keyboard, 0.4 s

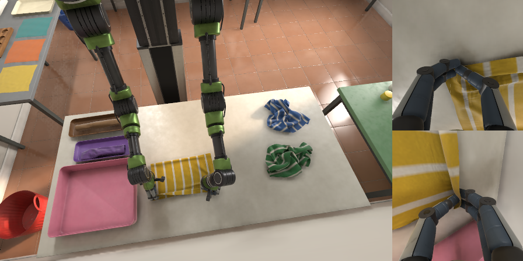R -232 1030 121, 16 83 -54, 10 -56 -83, 0, tips 0 -4 145, 12 5 147, -12 5 148. L 65 1041 148, 11 98 -18, -97 14 21, 0, tips 0 4 142, 12 -4 144, -12 -9 145. Base. Camera 1057, -1 90 44, 100 1 0

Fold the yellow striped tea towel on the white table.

L> d1 r10 w3 middle 0 1 0
